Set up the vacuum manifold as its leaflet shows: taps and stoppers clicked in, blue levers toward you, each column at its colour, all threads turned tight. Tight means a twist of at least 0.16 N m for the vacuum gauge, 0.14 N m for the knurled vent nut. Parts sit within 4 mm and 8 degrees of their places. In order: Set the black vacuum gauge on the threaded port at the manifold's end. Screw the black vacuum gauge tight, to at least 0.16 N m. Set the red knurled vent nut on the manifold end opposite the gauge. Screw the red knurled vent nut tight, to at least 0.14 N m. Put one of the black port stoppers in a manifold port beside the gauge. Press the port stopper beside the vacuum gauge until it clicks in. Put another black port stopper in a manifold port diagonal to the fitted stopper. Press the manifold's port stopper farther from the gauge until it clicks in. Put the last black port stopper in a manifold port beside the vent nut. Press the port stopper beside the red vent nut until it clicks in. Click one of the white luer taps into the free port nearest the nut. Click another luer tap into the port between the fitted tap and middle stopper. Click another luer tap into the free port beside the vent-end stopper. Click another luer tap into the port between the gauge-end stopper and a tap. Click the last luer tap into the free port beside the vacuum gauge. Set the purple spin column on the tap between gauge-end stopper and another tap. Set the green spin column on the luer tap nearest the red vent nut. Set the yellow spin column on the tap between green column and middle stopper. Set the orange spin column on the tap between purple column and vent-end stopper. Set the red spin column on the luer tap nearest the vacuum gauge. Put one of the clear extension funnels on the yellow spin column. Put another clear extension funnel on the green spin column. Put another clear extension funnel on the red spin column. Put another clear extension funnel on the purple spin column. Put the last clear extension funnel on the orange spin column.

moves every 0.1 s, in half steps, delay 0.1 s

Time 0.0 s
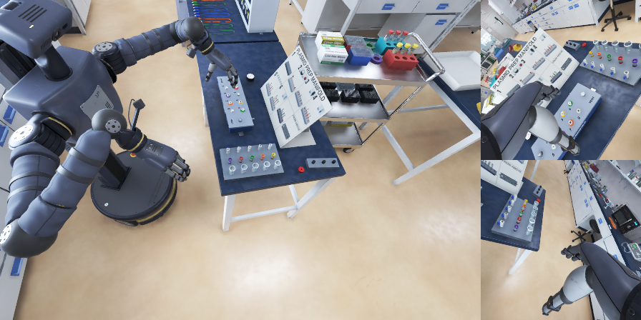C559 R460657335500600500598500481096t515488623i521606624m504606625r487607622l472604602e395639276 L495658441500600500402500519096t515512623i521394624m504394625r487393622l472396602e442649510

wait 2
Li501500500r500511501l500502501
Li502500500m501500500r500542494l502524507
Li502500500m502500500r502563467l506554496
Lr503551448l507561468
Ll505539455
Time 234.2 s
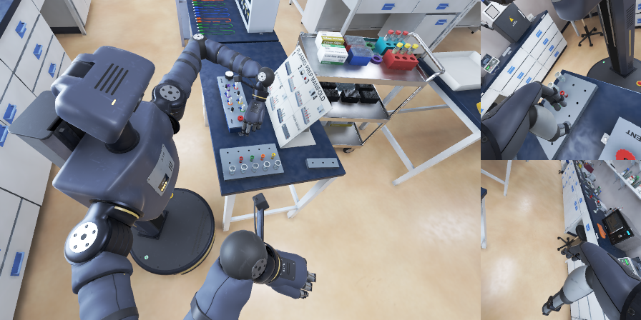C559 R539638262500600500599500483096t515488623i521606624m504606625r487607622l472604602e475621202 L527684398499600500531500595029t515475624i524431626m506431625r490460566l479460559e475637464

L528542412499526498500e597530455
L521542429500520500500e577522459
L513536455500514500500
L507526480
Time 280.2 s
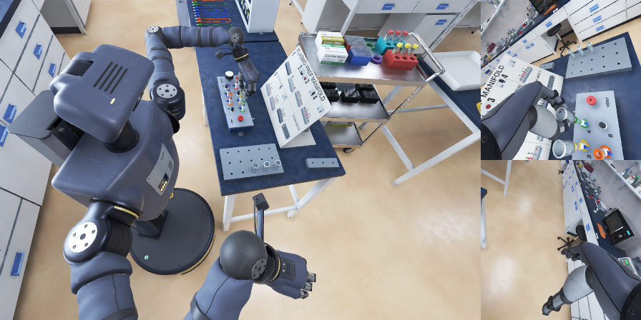C559 R538638261500600500599500483096t515488623i521606624m504606625r487607622l472604602e475621202 L523672444500600500430500572017t515470624i524439626m507437625r489457556l478458551e431631463

hold
hold
hold
L500502503t501492498i500504499m499503499
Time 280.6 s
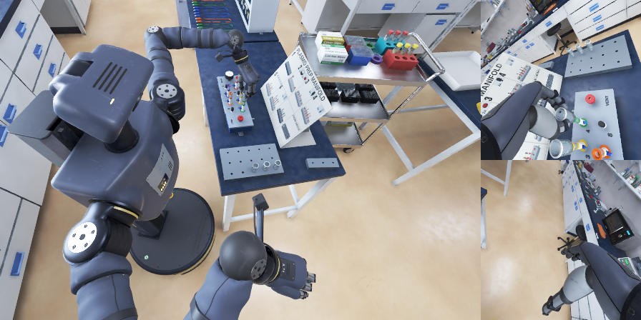C559 R538638261500600500599500483096t515488623i521606624m504606625r487607622l472604602e475621202 L523674444501600500430500572017t515470624i524439625m507438625r489457556l478458551e430631463

Lt500497500i500501500m500501500
Lt500501500i500499500m500499500
L498500501t500502500i499498500m501498500
L498490501t500503500i500497500m500497500
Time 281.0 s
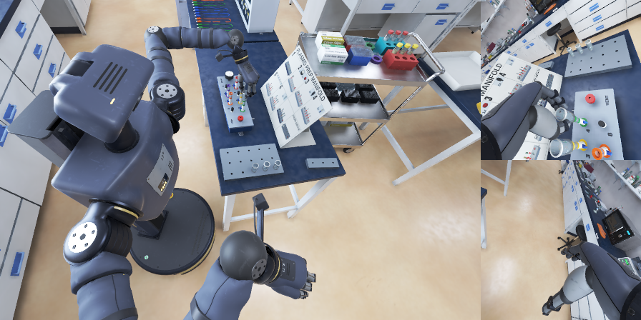C559 R538638261500600500599500483096t515488623i521606624m504606625r487607622l472604602e475621202 L523674445500600500430500572020t515472624i524438626m506437625r489457556l478458551e430631463

L499474496t500504500i500496500m500496500
L503456478500504500500t500508500i500490500m500492500r500502504l501502503
L507448454500512500500t500506500r500501503l500501503
L513460425500522500500r500502507l501502505
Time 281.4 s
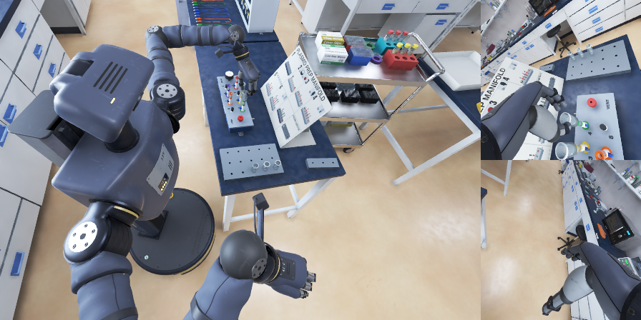C559 R538638262500600500599500483096t515488623i521606624m504606625r487607622l472604602e475621202 L524666440501600500433500574035t515479624i524429626m507429625r490458558l478459553e433631464

L517480401500528500500m500498500r500501504l500501503
L519500390498530501500
L517512388498530501500r500500502l500500502
L517522391500530500500
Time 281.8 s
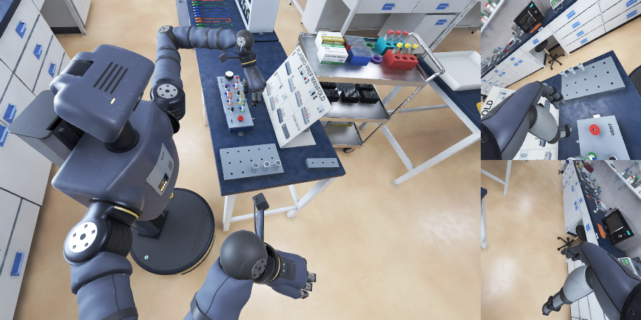C559 R539638262500600500599500483096t515488623i521606624m504606625r487607622l472604602e475621202 L528664418500600500451500587038t515480624i524427626m507427625r490459563l478461557e446631466

L517528391500530500500r500500502e588516503
L517532394500530500500r500500502l501500502
L517536394499528498500
L516540397499528498500
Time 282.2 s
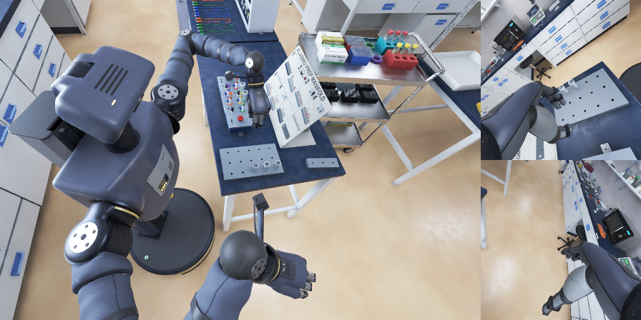C559 R539638262500600500599500483096t515488623i521606624m504606625r487607622l472604602e475621202 L531670398500600501469499595038t515480624i524427626m507427625r490459565l478461559e461634466

L516544397498528501500r500501501
L516548399500528500500
L515552402499526498500
L514554416499522498500
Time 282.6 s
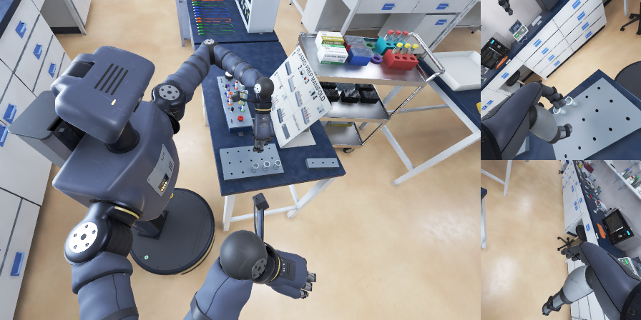C559 R539638262500600500599500483096t515488623i521606624m504606625r487607622l472604602e475621202 L535680376500600501489499599038t515480624i524427626m507427625r490460566l479461560e483638461

L509552433499518498500
L505542458499512498500
L503528480500506500500
L501514494
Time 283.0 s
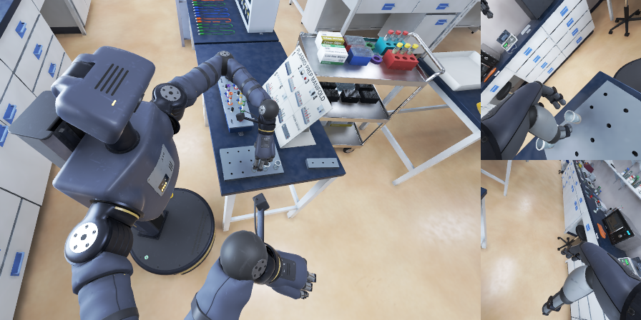C559 R539638261500600500599500483096t515488623i521606624m504606625r487607622l472604602e475621202 L537691363500600500501500600038t515480624i524427626m507427625r490460566l479461560e498645453

hold
hold
hold
L498514501t500495500i500506499m500504500
L498530501e497500502
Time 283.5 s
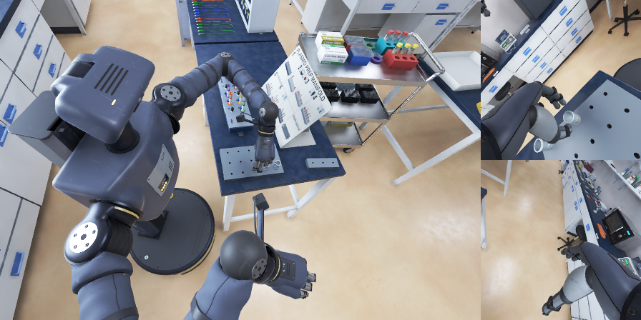C559 R539638261500600500599500483096t515488623i521606624m504606625r487607622l472604602e475621202 L537692362500600500501500600038t515480624i524427626m507427625r490460566l479461560e498646453

L498534501t500495500i500506500m500504500
L501526502t500496500i500504500m500504500
L500516500t500496500i500504500m500504500
L499508498t500496500i500505500m500504500
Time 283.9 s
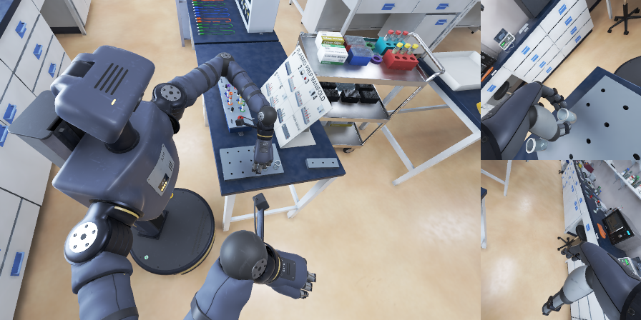C559 R539638262500600500599500483096t515488623i521606624m504606625r487607622l472604602e475621202 L537698363500600500501500600027t515474624i524434625m507432625r490460566l479461560e498646453

Lt500496500i500504500m500504500
Lt500496500i500504500m500504500
Lt500501500i500499500m500502500
Lt501496499i500502500r500500499
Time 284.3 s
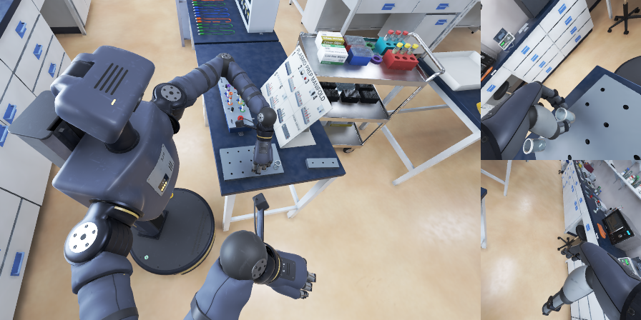C559 R538638261500600500599500483096t515488623i521606624m504606625r487607622l472604602e475621202 L537699363500600500501500600020t515472625i524438625m507436625r490460566l479461560e498646453

Lt501491498i499504499m499502499r500500497l500500498
Lt501489497m499503498l501500497
L501498502t501492498r500500497
L500488500t501492498i499505499m500505499r500500497l501499498
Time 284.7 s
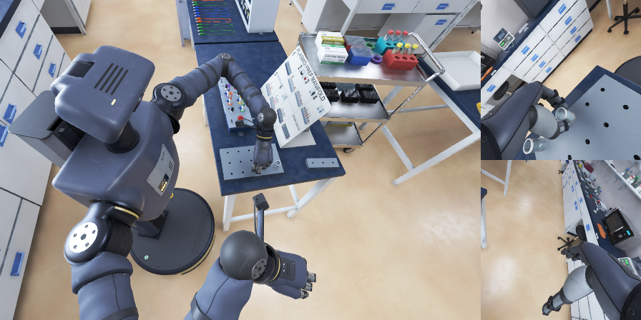C559 R539638262500600500599500483096t515488623i521606624m504606625r487607622l472604602e475621202 L537699363500600500501500600018t515470624i524438626m506436625r490460564l479460558e498646453

L497476502i499506498m500505499r500500497l501500498
L487462515500498500500t500492498r500500497l500500498
L472450532500494500500t500491498r500500497l500500498
L456448557500490500500l500500498
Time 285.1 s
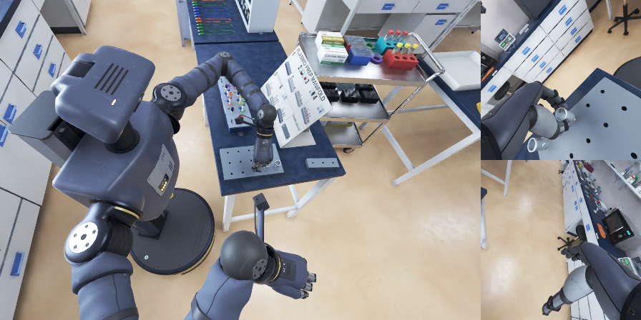C559 R539638261500600500599500483096t515488623i521606624m504606625r487607622l472604602e475621202 L536694364500600500501500600018t515470624i523439625m506437625r490460561l479460555e496645455

L445452576500486500500t501490498r500499497l500499498
L442458585500484500500t501489497m500505498l500499498
L446462590500484500500t501488497l500499498
L451464593498484501500r500499499
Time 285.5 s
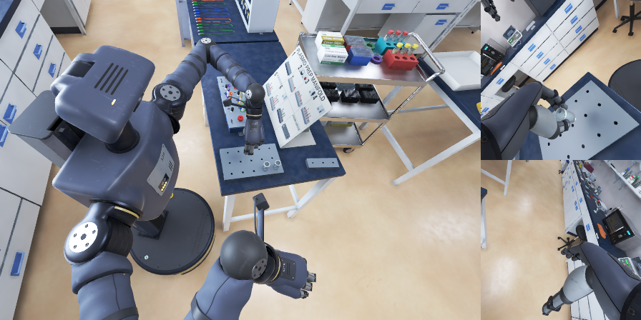C559 R538638262500600500599500483096t515488623i521606624m504606625r487607622l472604602e475621202 L525683379501600500491500600018t514470624i523439625m506437625r490460557l478459552e476637464

L456464594500484503500r500498499l500499499e369474510
L460466596501484502500e379484497
L466470600501484502500e384490491
L468472603501484502500
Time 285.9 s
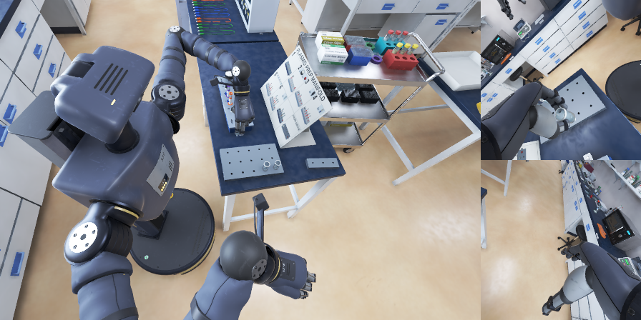C559 R538638262500600500599500483096t515488623i521606624m504606625r487607622l472604602e475621202 L514675401501600500477500597017t514470624i523439625m506437625r490458556l478458551e441630465

L474472604501484502500
L481472606501482502500
L485474608500482500500
L489476610500484500500
